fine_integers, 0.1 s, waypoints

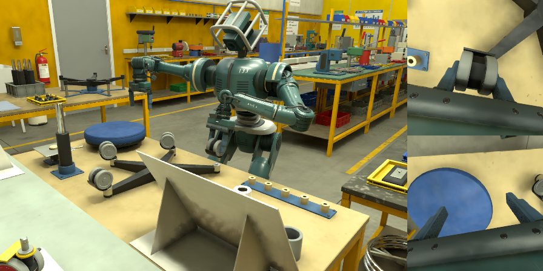R 342 -399 209, 0 0 -100, 0 100 0, 110. L 457 120 120, 27 -4 -96, -17 -99 -1, 53. Base. Camera 1502 742 556, -80 -52 -30, -55 84 1
34203,-39861,20927,26,31411,-3,11000,45732,11961,11954,30858,-2677,4231,5302,0,0,0

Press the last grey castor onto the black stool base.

34180,-39851,20948,24,31408,-5,11000,45904,11007,10984,30752,-2644,4158,4309,10,5,7
